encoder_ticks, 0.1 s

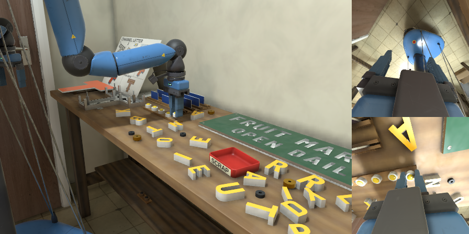R joints 42 1 98 0 -99 -12, 348 -461 32, 0 0 -100, -50 -86 0, 24. L joints 6 -33 139 0 -106 0, 229 231 107, 0 0 -100, 10 -100 0, 94. Torso joints 743. Base. Camera -595 -892 360, 86 40 -32, 41 -91 -1
2531,2060,3167,2048,918,1910,24,2114,1675,3630,2047,837,2044,94,743,0,0,2048

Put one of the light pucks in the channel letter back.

2522,2063,3239,2048,842,1919,0,2115,1675,3630,2047,837,2044,94,743,0,0,2048
